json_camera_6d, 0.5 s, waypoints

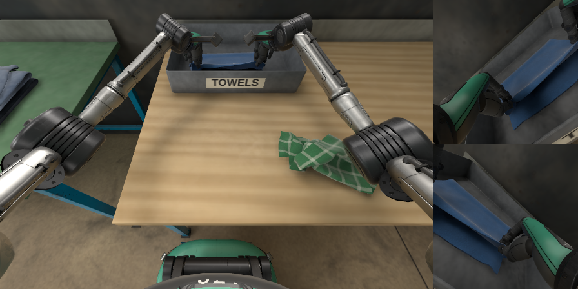R 153 -312 624, -2 32 95, -15 -94 31, 0, tips 17 36 124, 21 51 126, 7 50 126, -13 47 122, -28 49 110. L -69 -304 619, 4 32 95, -13 94 -31, 2, tips 17 -35 125, 21 -51 126, 6 -52 127, -13 -47 122, -28 -49 109. Base. Head 0 45. Camera 411, 0 -55 -84
{"right": {"position": [0.153, -0.312, 0.624], "rotation": [-0.989, 0.131, -0.065, -0.145, -0.940, 0.309], "gripper": 0.000, "thumb": [0.017, 0.036, 0.124], "index": [0.021, 0.051, 0.126], "middle": [0.007, 0.050, 0.126], "ring": [-0.013, 0.047, 0.122], "little": [-0.028, 0.049, 0.110]}, "left": {"position": [-0.069, -0.304, 0.619], "rotation": [0.991, 0.111, -0.078, -0.130, 0.942, -0.309], "gripper": 0.002, "thumb": [0.017, -0.035, 0.125], "index": [0.021, -0.051, 0.126], "middle": [0.006, -0.052, 0.127], "ring": [-0.013, -0.047, 0.122], "little": [-0.028, -0.049, 0.109]}, "base": [0.000, 0.000, 0.000], "head": [0.001, 0.781]}

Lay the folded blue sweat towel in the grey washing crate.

{"right": {"position": [0.153, -0.292, 0.630], "rotation": [-0.989, 0.130, -0.070, -0.148, -0.883, 0.446], "gripper": 0.000, "thumb": [0.020, 0.074, 0.104], "index": [0.019, 0.027, 0.114], "middle": [0.005, 0.037, 0.119], "ring": [-0.013, 0.047, 0.122], "little": [-0.028, 0.049, 0.110]}, "left": {"position": [-0.069, -0.283, 0.625], "rotation": [0.991, 0.111, -0.078, -0.134, 0.887, -0.442], "gripper": 0.000, "thumb": [0.021, -0.075, 0.104], "index": [0.019, -0.027, 0.114], "middle": [0.005, -0.039, 0.120], "ring": [-0.012, -0.047, 0.121], "little": [-0.028, -0.049, 0.109]}, "base": [0.000, 0.000, 0.000], "head": [0.001, 0.781]}
